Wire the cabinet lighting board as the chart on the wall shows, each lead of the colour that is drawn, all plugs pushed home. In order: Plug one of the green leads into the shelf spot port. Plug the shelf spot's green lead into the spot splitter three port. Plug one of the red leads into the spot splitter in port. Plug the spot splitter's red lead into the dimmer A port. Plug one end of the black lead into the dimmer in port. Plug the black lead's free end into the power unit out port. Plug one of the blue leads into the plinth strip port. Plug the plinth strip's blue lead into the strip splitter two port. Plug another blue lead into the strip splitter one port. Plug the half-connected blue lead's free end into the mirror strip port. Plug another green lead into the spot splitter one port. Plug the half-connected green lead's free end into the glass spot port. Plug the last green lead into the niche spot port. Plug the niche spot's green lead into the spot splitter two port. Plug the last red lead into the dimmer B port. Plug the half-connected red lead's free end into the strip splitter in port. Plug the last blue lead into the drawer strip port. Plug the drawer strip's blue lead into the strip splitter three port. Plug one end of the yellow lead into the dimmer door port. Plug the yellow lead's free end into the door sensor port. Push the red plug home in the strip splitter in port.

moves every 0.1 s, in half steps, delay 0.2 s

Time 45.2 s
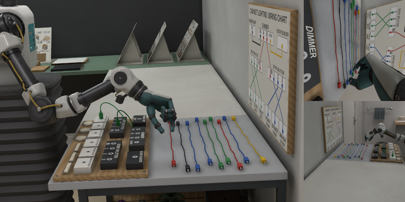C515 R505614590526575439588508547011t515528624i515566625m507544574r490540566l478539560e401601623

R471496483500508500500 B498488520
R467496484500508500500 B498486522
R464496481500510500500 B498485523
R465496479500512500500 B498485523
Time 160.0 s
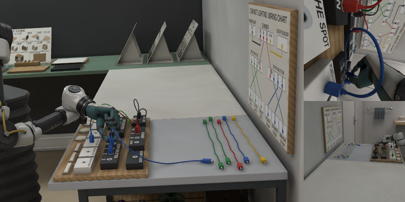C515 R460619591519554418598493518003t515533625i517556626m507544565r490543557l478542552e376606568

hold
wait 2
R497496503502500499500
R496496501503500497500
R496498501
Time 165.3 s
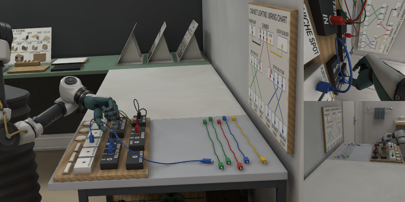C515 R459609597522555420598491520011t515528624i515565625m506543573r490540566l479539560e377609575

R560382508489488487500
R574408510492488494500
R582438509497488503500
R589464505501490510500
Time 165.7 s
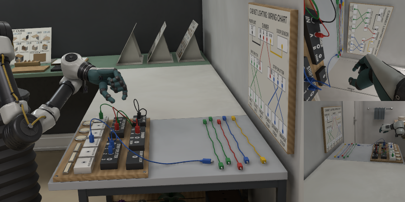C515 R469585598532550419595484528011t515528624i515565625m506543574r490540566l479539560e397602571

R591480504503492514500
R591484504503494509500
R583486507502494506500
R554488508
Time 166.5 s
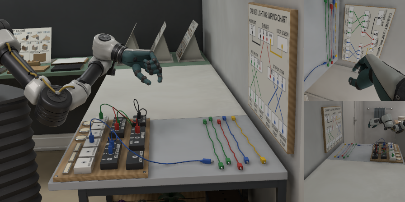C515 R497575599535553422593491536011t515528624i515565625m506543574r490540566l479539560e421582565

hold
hold
R498500505
hold
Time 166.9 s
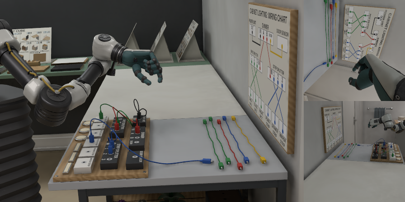C515 R497575599535553423593491536011t515528624i515565625m506543574r490540566l479539560e421582565

R498498505
hold
hold
hold
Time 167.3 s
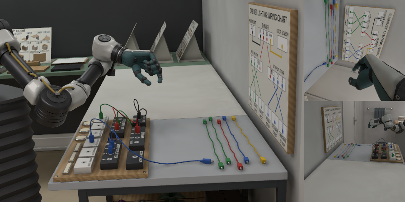C515 R497576599535553423593491536011t515528624i515565625m506543574r490540566l479539560e421583565

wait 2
R498498505 B499499500
R498498507
R499498509 B498498500
R499496509 B498498500
R498496511 B497497500
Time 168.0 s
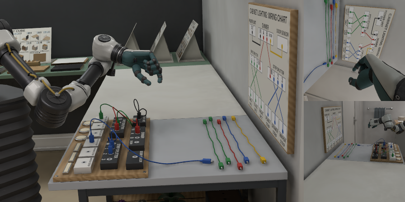C515 R497576599535553423593491536011t515528624i515565625m506543574r490540566l479539560e421584566

R498496511 B497497500
R498496513 B496497500
R498496513 B496496500
R497496516 B496496500
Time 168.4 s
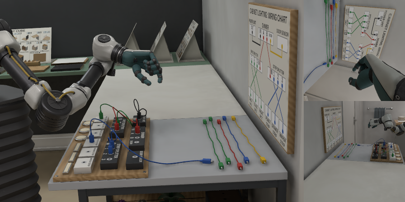C515 R497576599535553423593491536011t515528624i515565625m506543574r490540566l479539560e420588569

R499498515 B496495500
R500498517 B495495500
R498498518 B494494500
R496496518 B494494500
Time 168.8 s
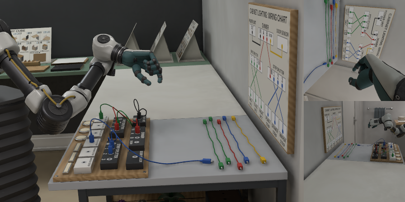C515 R497576599535553423593491536011t515528624i515565625m506543574r490540566l479539560e419592573

R497496520 B494494500
R497496522 B493494500
R498496524 B493493500
R498496524 B493492501
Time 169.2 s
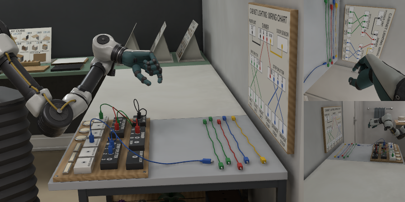C515 R497576599535553423593491536011t515528624i515565625m506543574r490540566l479539560e419596577

R500498523 B492492501
R500498523 B491492500
R497496527 B491492500
R496494529 B491491500
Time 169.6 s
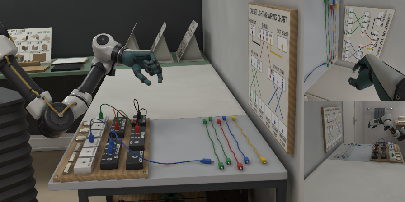C515 R497576599535553423593491536011t515528624i515565625m506543574r490540566l479539560e418599582

R497496529 B491491500
R497498529 B491491500
R498498530 B490490500
R496496531 B490490500
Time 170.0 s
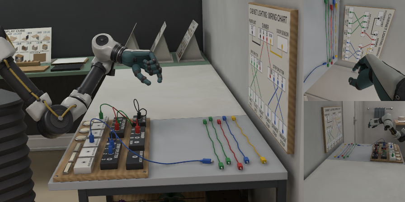C515 R497576599535553423593491536011t515528624i515565625m506543574r490540566l479539560e416601586

R498496530 B490490500
R498496530 B490490500
R498496535 B489489500
R498496535 B488488500
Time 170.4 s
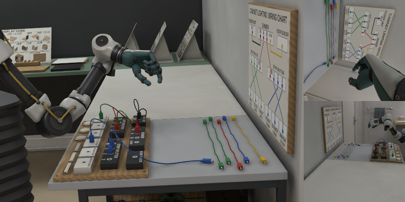C515 R497576599535553423593491536011t515528624i515565625m506543574r490540566l479539560e415602588

R498496535 B488488500
R497496533 B489489500
R498496537 B489489501
R497498539 B488488501
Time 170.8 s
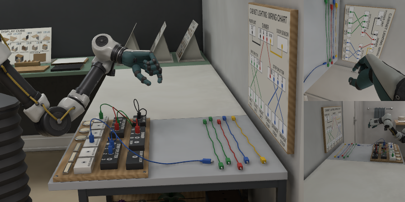C515 R497576599535553423593491536011t515528624i515565625m506543574r490540566l479539560e413602590

R498496537 B488488500
R498496535 B487488500
R498496535 B488488500
R497496539 B487487500
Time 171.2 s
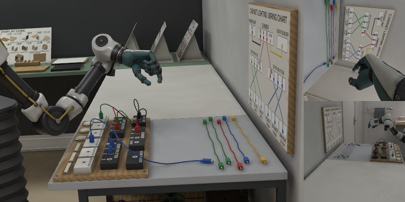C515 R497576599535552423593491536011t515528624i515565625m506543574r490540566l479539560e411602592

R497498539 B487487500
R499496539 B487487500
R496496537 B488487500
R497496539 B487487500
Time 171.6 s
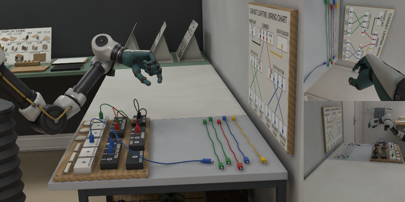C515 R497576599535553423593491536011t515528624i515565625m506543574r490540566l479539560e409600591

R497496539 B487488501
R497496539 B487488501
R498496541 B487487500
R500498540 B487486500
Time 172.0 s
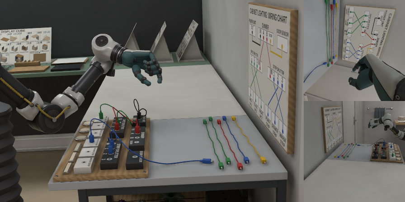C515 R497576598535553423593491536011t515528624i515565625m506543574r490540566l479539560e408598590

R498496537 B487487500
R499496539 B487487500
R495496540 B487487500
R498496541 B487487500
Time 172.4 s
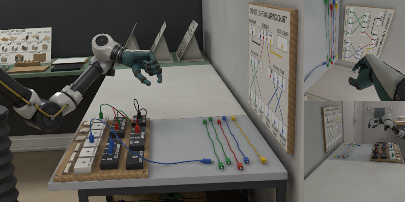C515 R497576598535553423593491537011t515528624i515565625m506543574r490540566l479539560e407595588

R497496539 B487487500
R499496539 B487487500
R497496539 B487488501
R499496539 B487488501
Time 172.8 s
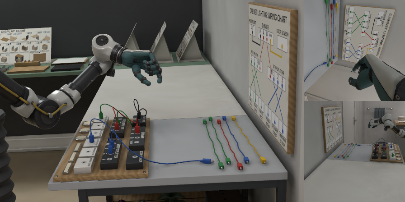C515 R497576598535552423593491536011t515528624i515565625m506543574r490540566l479539560e406592586

R496496537 B488488500
R496498537 B487487500
R498498537 B487487500
R498496535 B488488500
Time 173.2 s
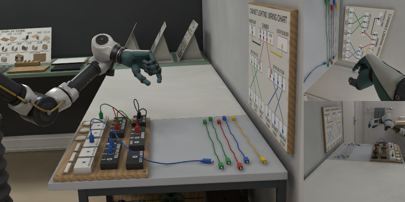C515 R496576599536552423593491537011t515528624i515565625m506543574r490540566l479539560e405589583

R498494535 B488489500
R496496537 B488488500
R496496536 B489488500
R498496535 B489489500
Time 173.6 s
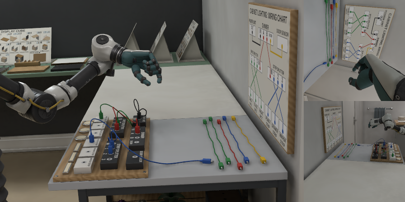C515 R497576598536552423593491537011t515528624i515565625m506543574r490540566l479539560e405585579

R499498534 B489489500
R497496533 B489489500
R496496531 B489489500
R498496530 B489490501
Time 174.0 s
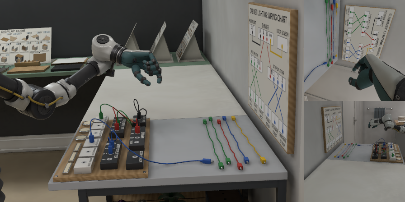C515 R497576598536552423593491537011t515528624i515565625m506543574r490540566l479539560e405581576

R496496531 B490490501
R496496531 B490490500
R497496529 B491491500
R499496526 B491491500
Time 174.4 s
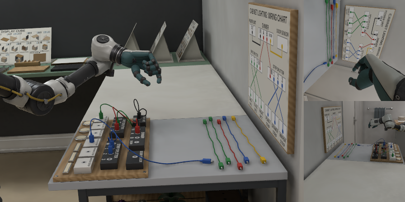C515 R496576598536552423593491537011t515528624i515565625m506543574r490540566l479539560e406577573

R497496527 B491491500
R497496527 B491492500
R498496524 B492492500
R496496525 B492492500
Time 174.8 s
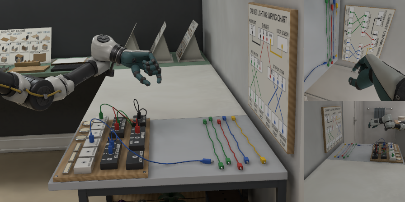C515 R496576598536552423593491537011t515528624i515565625m506543574r490540566l479539560e406572570

R497496522 B493493500
R497496522 B493493500
R497496520 B493493500
R497498520 B493493500
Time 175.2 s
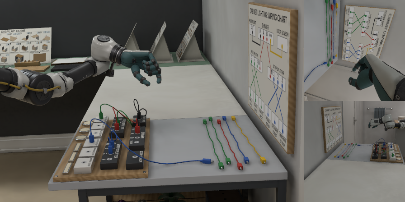C515 R496576598536552423593491537011t515528624i515565625m506543574r490540566l479539560e407568567

R497496516 B494494500
R497496516 B495495500
R497496516 B495495500
R497496516 B495495500
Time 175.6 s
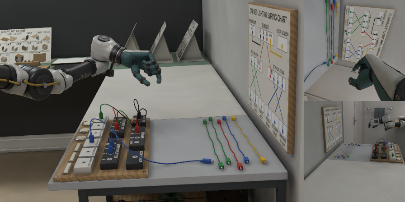C515 R496576598536552423593491537011t515528624i515565625m506543574r490540566l479539560e408563565

R498494511 B496496501
R497496510 B496496500
R495496510 B496497500
R497496510 B497497500
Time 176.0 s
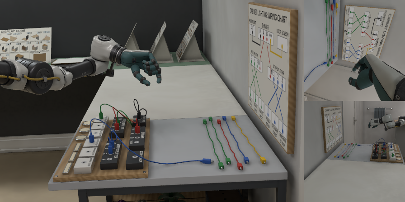C515 R496576598536552423593491537011t515528624i515565625m506543574r490540566l479539560e409559564

R496496508 B498497500
R496496508 B498498500
R497498503 B498498500
hold
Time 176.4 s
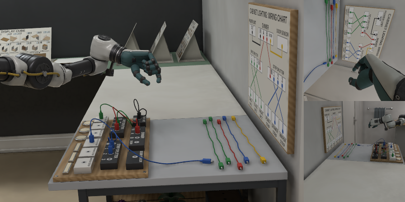C515 R496575598536552423593491537011t515528624i515565625m506543574r490540566l479539560e409555563

R496496501
hold
R496496501
hold
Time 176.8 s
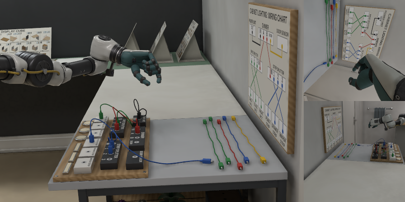C515 R496576598536553423593491537011t515528624i515565625m506543574r490540566l479539560e409553563

hold
hold
R508512487500494511500
R521528476501488521500
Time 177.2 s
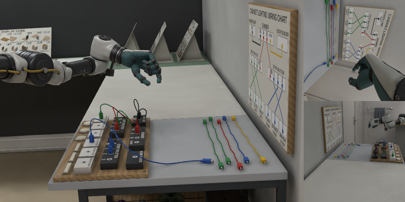C515 R496576598536553423593491537011t515528624i515565625m506543574r490540566l479539560e409553563

R537546461501480532500
R544554457503474537500
R545558452505466537500
R541558454509460531500
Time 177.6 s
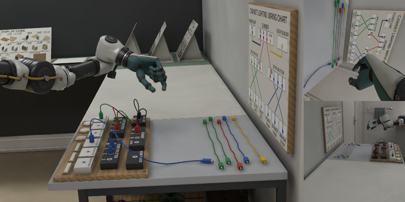C515 R501582594534558426589505545011t515528624i515565625m506543574r490540566l479539560e411558560

R539558454512454521500
R539558454513450512500
R536562453514446504500
R534564452515444495500
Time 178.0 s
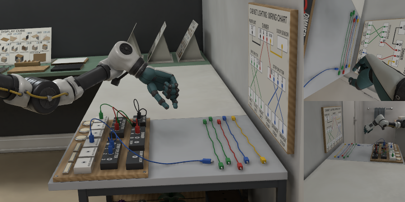C515 R510595586540569440572517567011t515528624i515565625m506543574r490540566l479539560e415571551

R530566453515446488500
R528566454514450485500
R525566462511458483500
R521564469509468484500
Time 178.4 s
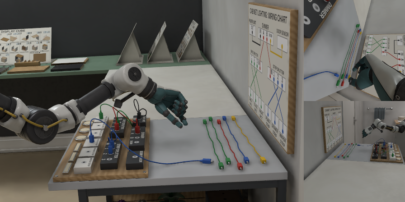C515 R518608578560571464544508590011t515528624i515565625m506543574r490540566l479539560e415587535

R512560481507480489500
R505550490
R499530498
hold
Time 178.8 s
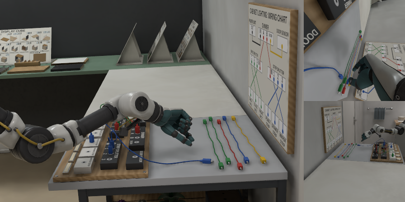C515 R522620573572567481526500597011t515528624i515565625m506543574r490540566l479539560e415596521

hold
R496496499
hold
hold
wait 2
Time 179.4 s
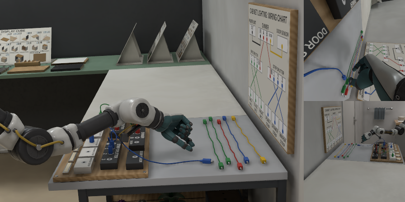C515 R522623573572567481526500597011t515528624i515565625m506543574r490540566l479539560e414596520

hold
R497494497
hold
R497494497
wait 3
R517508494499502498500
R537522491
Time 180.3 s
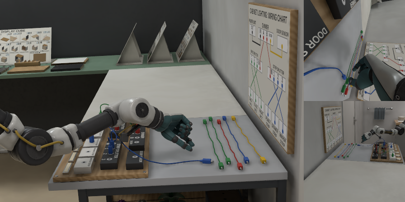C515 R522623573572567481526500597011t515528624i515565625m506543574r490540566l479539560e414597520

R548534487500504500500
R545538490
R531538493500502500500
R515532495
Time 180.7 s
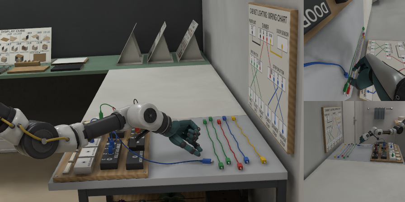C515 R529628571571567479528500596011t515528624i515565625m506543574r490540566l479539560e418593521

R503518497
Rt500505500i500496500
hold
Ri500495500
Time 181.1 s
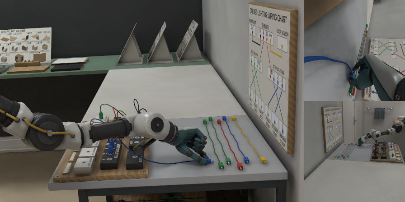C515 R533634570571567479528500596011t515528624i515565625m506543574r490540566l479539560e422589524

Rt500504500i500495500
Rt500504500i500495500
Rt500504500i501494500
R497498499t501502499i501496499
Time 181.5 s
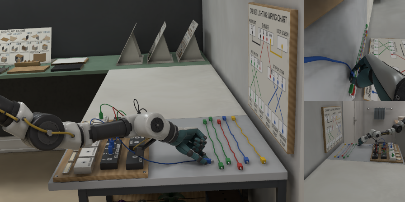C515 R533634570571567479528500596003t515534624i515561626m506543574r490540566l479539560e422588524

Rt501507498i502491497m500500499r500500499l500500499
Rt501512496i502486495m500500497r500500497l501500497
Rt501514495i502485494
R496494499t501515495i502485494m500500497r500500497l501501497
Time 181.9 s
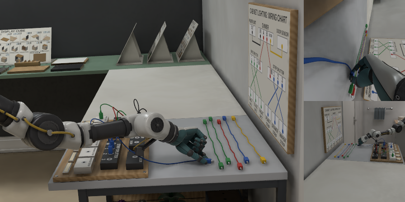C515 R533634570572567479528500596001t515535624i516559626m506544574r490540565l478539559e422588524

R492476501m500500497r500500497l501500497
R486450503502502499500t501512497i502487496m500500497l500500498
R478412504510506505500t501508498i501492498m500500497r500500497l500500498
R471384502519512512500t501506498i501493498m500500497l500500498
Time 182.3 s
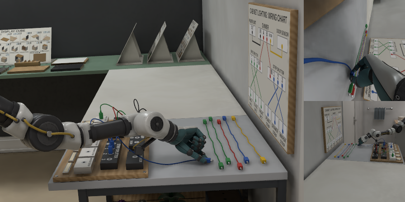C515 R532632570571567479528500596000t515536624i516558625m506544570r490540561l479540555e421589523

R470362498529516517500t501507498m500500497r500501498l500501498
R467352497539518520500t501509497i501490497m500500497r500501498
R462350494549516523500t502511497i502489497m500500497l500501499
R452356490554512526500t502512496i502488496m500501498r500501498l500501499
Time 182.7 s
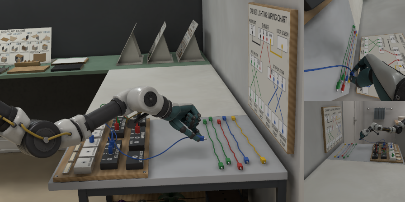C515 R527611570565574483536489593001t515535624i516558626m507544566r490540559l479540553e420592520

R431376486554504527500t501514496i502487495m500501498l500501499
R409394483553498530500t501515495i502485494r500501499l500501499
R388422483551492535500r500501499
R374444481546488541500t502515495
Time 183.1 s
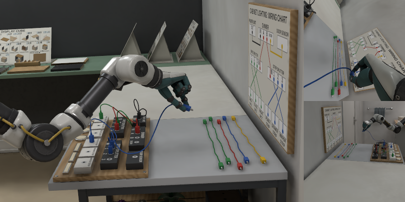C515 R517587569551586507545466582001t515535624i516558626m507545563r490541557l478542552e423592512

R365466480538484548500r499501499
R360480482530482555500
R359494484521484558500
R359506486511486562500
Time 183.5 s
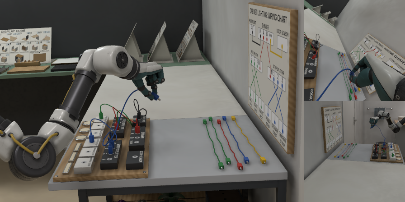C515 R493578566526590535550456575001t515535624i516558626m507545563r490542556l478542551e423594490

R364520487506486564500
R366536488500486566500
R381562489499488562500
R396588488499492558500
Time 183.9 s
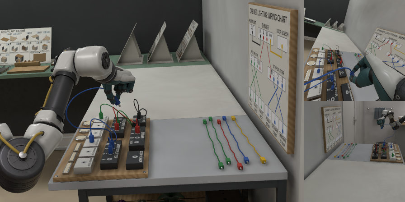C515 R465580564488590542557472577001t515535624i516558626m507545563r489543556l478542551e423589469

R425608491500494549500
R447616493500494540500
R467610497499492528500
R478598499500492519500
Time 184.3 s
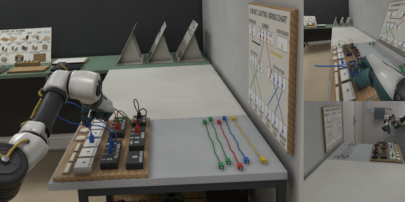C515 R446597561455580540559493580001t515535624i516558626m507545563r489543556l478542551e418587456

R488576502499496509500t502513496i502487496
R494556502t502512496i502489496
R498528501t502514495i502487495
R498510501t502509497i502491497r500501500
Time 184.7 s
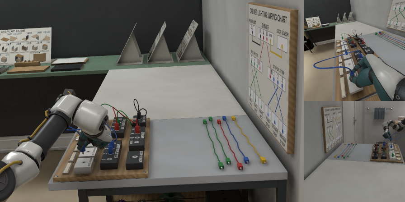C515 R442615561444574538557500582001t515535624i516558626m507545563r489543556l478542551e408596459

R498498501t502507498i501493498
Rm500500501r500500501l501499501
Rt501507498m500499502
Rr500499501
